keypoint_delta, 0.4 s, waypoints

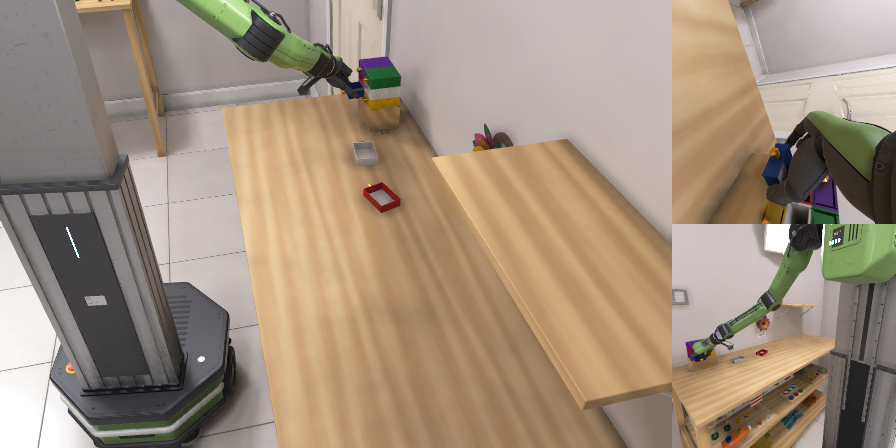R 38 805 1543, 68 71 16, -23 0 97, 39, tips 15 10 124, 15 83 126, 6 45 65, -10 42 58. Base. Camera 895, 0 65 76, 100 1 0

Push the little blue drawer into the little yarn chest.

R485499498500503487495505506t500493500i500508500m500499508r500498507 B500500500
